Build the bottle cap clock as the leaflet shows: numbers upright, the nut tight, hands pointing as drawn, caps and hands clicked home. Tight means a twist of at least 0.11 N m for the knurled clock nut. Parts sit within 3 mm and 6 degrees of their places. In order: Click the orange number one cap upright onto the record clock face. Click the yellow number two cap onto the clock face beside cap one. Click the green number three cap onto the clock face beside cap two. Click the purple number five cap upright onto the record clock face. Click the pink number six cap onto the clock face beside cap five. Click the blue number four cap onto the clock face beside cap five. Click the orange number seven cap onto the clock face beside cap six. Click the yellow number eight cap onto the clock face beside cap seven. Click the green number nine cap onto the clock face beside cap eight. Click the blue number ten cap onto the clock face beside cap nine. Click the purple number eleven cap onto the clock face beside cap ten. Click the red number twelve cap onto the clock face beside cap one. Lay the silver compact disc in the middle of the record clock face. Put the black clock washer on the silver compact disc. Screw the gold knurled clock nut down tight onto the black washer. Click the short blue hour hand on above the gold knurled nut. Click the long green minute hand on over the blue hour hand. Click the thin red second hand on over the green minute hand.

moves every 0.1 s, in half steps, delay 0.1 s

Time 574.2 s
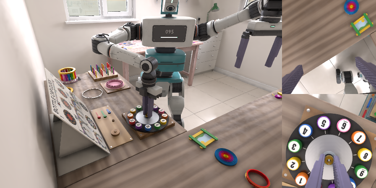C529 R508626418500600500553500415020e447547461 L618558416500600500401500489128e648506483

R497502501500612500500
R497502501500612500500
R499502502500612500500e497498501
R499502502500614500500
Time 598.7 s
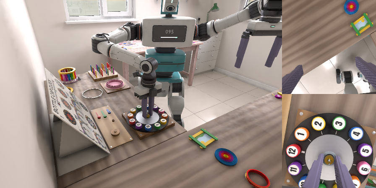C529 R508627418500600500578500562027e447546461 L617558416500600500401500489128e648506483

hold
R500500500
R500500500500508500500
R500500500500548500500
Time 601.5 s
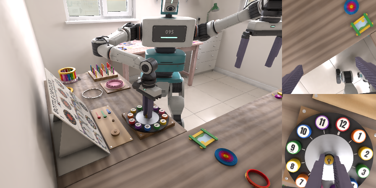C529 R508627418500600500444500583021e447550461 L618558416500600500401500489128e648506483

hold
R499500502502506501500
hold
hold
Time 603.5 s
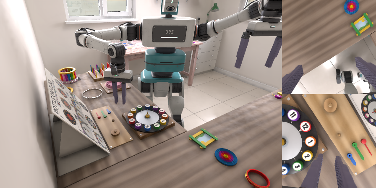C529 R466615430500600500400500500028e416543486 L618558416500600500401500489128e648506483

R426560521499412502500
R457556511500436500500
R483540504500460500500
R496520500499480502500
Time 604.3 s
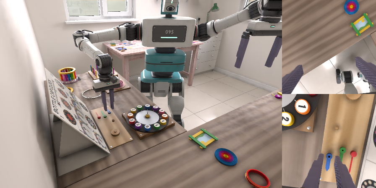C529 R456627433500600500414500449027e412546493 L617558416500600500401500489128e648506483

R501522498
R501528498
R500526500
R500516500
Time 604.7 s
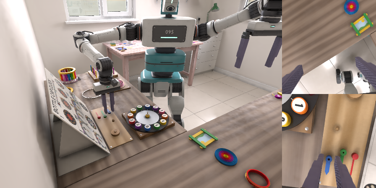C529 R456632432500600500414500449027e413548492 L617558416500600500401500489128e648506483

R500506500
hold
R500500500502500501481
hold
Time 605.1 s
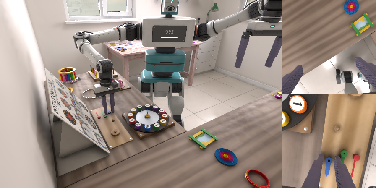C529 R456633432500600500414500449027e413548492 L617558416500600500401500489128e648506483

hold
hold
hold
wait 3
R500484500
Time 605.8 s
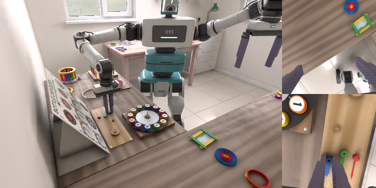C529 R456633432499600500414500449015e413548492 L617558416500600500401500489128e648506483

R503464499
R517436496500502500500
R536418490e510472480
R567424481500502500500e525472458
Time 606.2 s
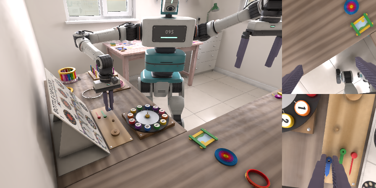C529 R458622432500600500413500450015e414545490 L617558416500600500401500489128e648506483

R592444473500504500500
R607466468
R613484468501502498500
R614494467501504498500
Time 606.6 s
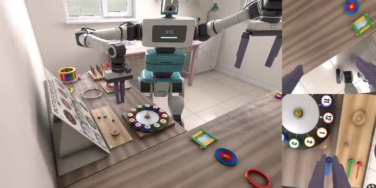C529 R479612426499600500412500452015e426542475 L617558416500600500401500489128e648506483

R614500467
R608508469498502499500
R596516475498502499500
R558526484498502499500e549504474
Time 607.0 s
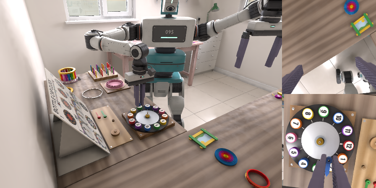C529 R503612419500600501411500454015e444544462 L618558416500600500401500489128e648506483

R520530493e513506494
R501520498
R497510501
hold
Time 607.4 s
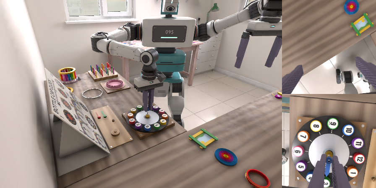C529 R508617417500600500411500454015e446545461 L617558416500600500401500489128e648506483

hold
hold
R500502500
R500506500
R500514500
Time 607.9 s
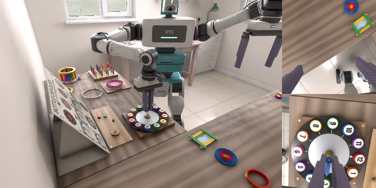C529 R508618417500600500411500454015e446545461 L617558416500600500401500489128e648506483

R500520500
R502524501
R503522499
R500514500
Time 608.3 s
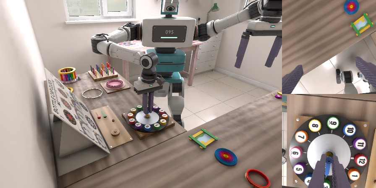C529 R508622418500600500411500454015e447547461 L617558416500600500401500489128e648506483

hold
hold
hold
R500504500
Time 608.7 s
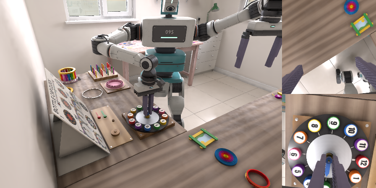C529 R508623418500600500411500454015e447548461 L617558416500600500401500489128e648506483

R500508500
R500508500
hold
hold
R500510500
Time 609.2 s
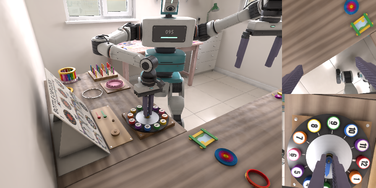C529 R508624418500600500411500454015e447548461 L617558416500600500401500489128e648506483

R500518500
R500520500500498500500
R500522500
hold
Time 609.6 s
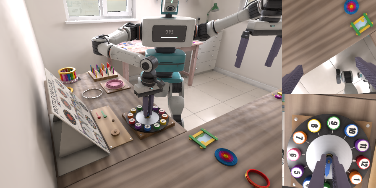C529 R508624418500600500411500454015e447548461 L617558416500600500401500489128e648506483

hold
R500512500
R500504500500500500511
R500502500
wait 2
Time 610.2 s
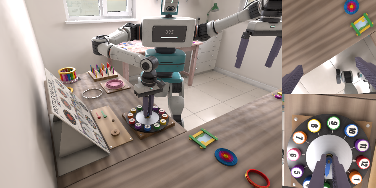C529 R508624418500600500411500454015e447548461 L618559416500600500401500489128e648506483

hold
hold
R500496500
R500482500
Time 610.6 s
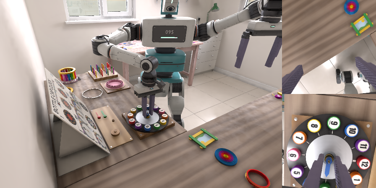C529 R508625418500600500411500454026e447548461 L617558416500600500401500489128e648506483

R496464500
R476446501
R449438504500498500500
R415460510
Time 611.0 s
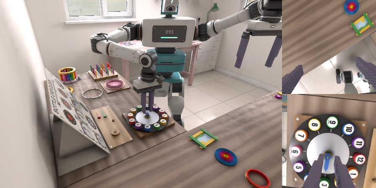C529 R504616418500600500411500454026e442543463 L618558416500600500401500489128e648506483

R388488513503498499500
R377500515503496499500
R377502515500496500500
R378508515
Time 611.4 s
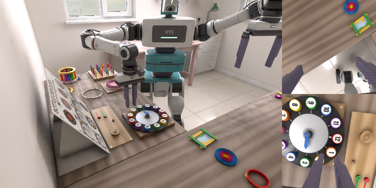C529 R480612421501600500413501451026e425543476 L617558416500600500401500489128e648506483

R381520514501496503500
R395542511e462508550
R415560508500498500500e472512540
R448558506500498500500e484512524
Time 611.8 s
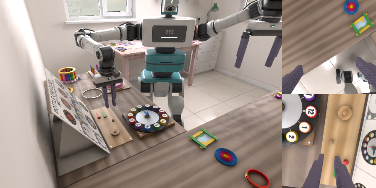C529 R456619423500600500414500450026e415545488 L617558416500600500401500489128e648506483

R480544503
R496522499
R500508500
hold
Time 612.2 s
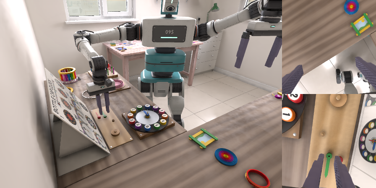C529 R451627424500600500414500449026e415546488 L618558416500600500401500489128e648506483

hold
R501510498
R501522496
R503528499
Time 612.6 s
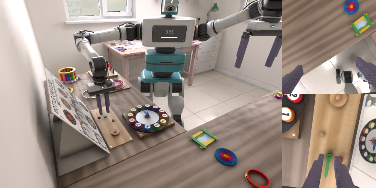C529 R451628424500600500414500449026e415547488 L617558416500600500401500489128e648506483

R503526499
R500516500
R500514500500500500482
hold
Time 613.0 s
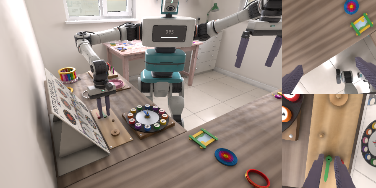C529 R451631423499600500414499449026e416548488 L618558416500600500401500489128e648506483

hold
hold
hold
hold
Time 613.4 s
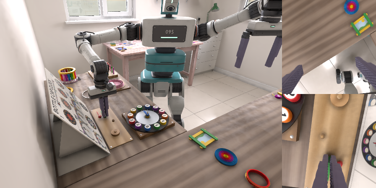C529 R452631423500600500414500449006e416548487 L618558416500600500401500489128e648506483

hold
hold
R498506499500500500521
R500500500
R500490500
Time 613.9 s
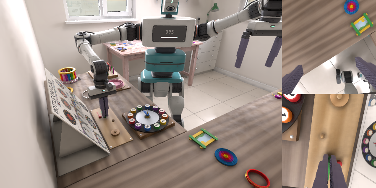C529 R452631423500600500414500449016e416548487 L617559416500600500401500489128e648506483

R500482500
R498478499
R497482501
R498490499
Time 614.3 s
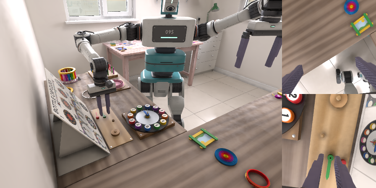C529 R452627423500600500414500449027e415547488 L617558416500600500401500489128e648506483

R500496500
hold
hold
R496512499
R495524496
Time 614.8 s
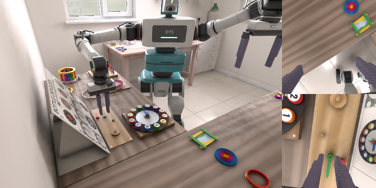C529 R452627423500600500414500449027e415547488 L617558416500600500401500489128e648506483

R497530497
R499526497
R499516502
R500506500
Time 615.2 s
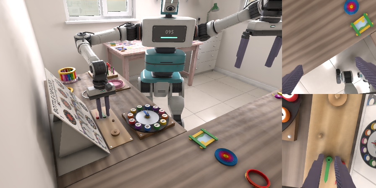C529 R451632423500600500414500449027e416549487 L617558416500600500401500489128e648506483

hold
R500500500500500500481
hold
hold
hold
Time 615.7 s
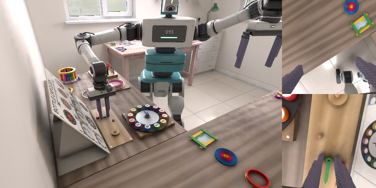C529 R451633423500600500414500449027e416549487 L617558416500600500401500489128e648506483

hold
hold
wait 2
R500484500500496500500
R503462499500486500500
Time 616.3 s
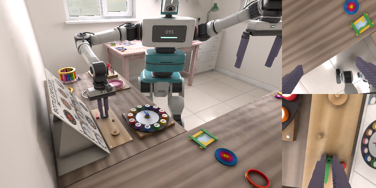C529 R451632423500600500414500449015e416549487 L617558416500600500401500489128e648506483

R520434497500464500500
R542418497502442501500
R574426492502428501500e525472463
R602446490503420499500
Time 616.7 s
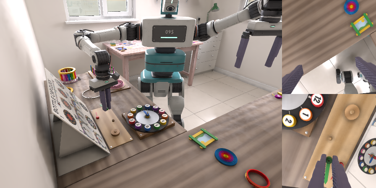C529 R460616422500600500441500419015e418543484 L617558416500600500401500489128e648506483

R618468490502418501500
R624486490500420500500
R625496488501420498500
R623500487501420498500
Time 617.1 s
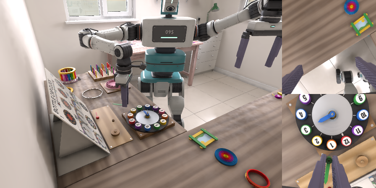C529 R487612420499600501499501400015e432542470 L617558416500600500401500489128e648506483

R618506490499424497500
R602514492499434497500
R562524494498458499500
R522532498498482499500
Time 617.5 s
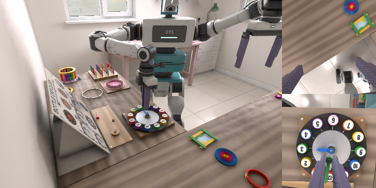C529 R507615418499600500545501411015e446544461 L618558416500600500401500489128e648506483

R503522499501494498500
R498510499
R500502500500500500500
hold
